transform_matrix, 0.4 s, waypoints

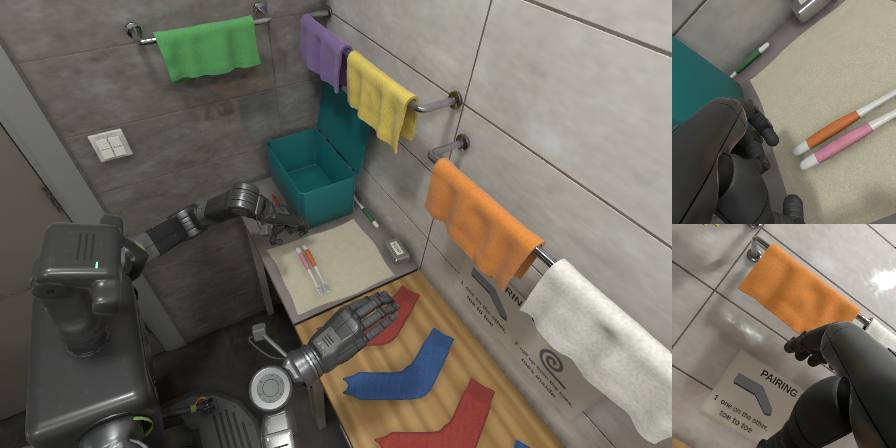R 532 -171 1092, 81 14 -57, 56 8 82, 96, tips 15 -12 123, 21 106 124, 4 106 125, -13 107 122, -28 104 102. L 518 247 898, 0 0 -100, -100 0 0, 33, tips 15 -14 109, 15 -80 110, 6 -44 74, -10 -40 66, -22 -39 60. Base. Camera 310 -476 1755, 30 61 -73, 90 -44 0
right matrix: -0.160 0.561 0.812 0.532 0.987 0.082 0.138 -0.171 0.011 0.824 -0.567 1.092; gripper: 0.096; thumb: 0.015 -0.012 0.123; index: 0.021 0.106 0.124; middle: 0.004 0.106 0.125; ring: -0.013 0.107 0.122; little: -0.028 0.104 0.102
left matrix: 0.003 -1.000 -0.002 0.518 -1.000 -0.003 0.003 0.247 -0.003 0.002 -1.000 0.898; gripper: 0.033; thumb: 0.015 -0.014 0.109; index: 0.015 -0.080 0.110; middle: 0.006 -0.044 0.074; ring: -0.010 -0.040 0.066; little: -0.022 -0.039 0.060
base: 0.000 0.000 0.000

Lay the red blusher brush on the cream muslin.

right matrix: -0.160 0.561 0.812 0.532 0.987 0.083 0.137 -0.171 0.010 0.824 -0.567 1.092
left matrix: 0.004 -1.000 -0.004 0.511 -1.000 -0.004 0.004 0.271 -0.004 0.004 -1.000 0.907; gripper: 0.038; thumb: 0.015 -0.011 0.114; index: 0.015 -0.084 0.116; middle: 0.007 -0.044 0.074; ring: -0.010 -0.040 0.065; little: -0.021 -0.039 0.060
